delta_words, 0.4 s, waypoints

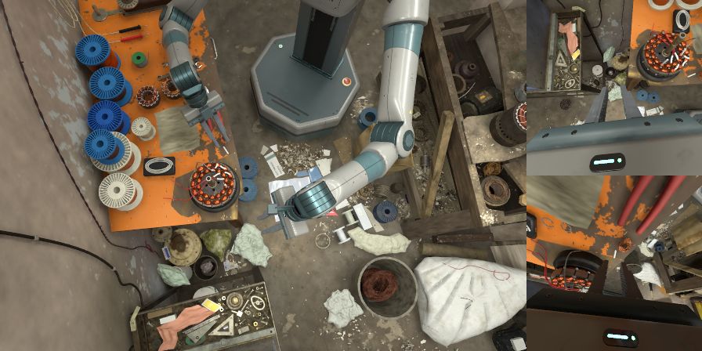R -143 1118 377, 33 81 -49, 83 0 55, 28. L 4 1013 84, -46 87 -15, -31 -1 95, 30. Camera 1897, 0 97 22, 100 0 0

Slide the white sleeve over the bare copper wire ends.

R right 3 down 13 near 3 tipaway 0 L left 13 down 4 near 4 tipright 2
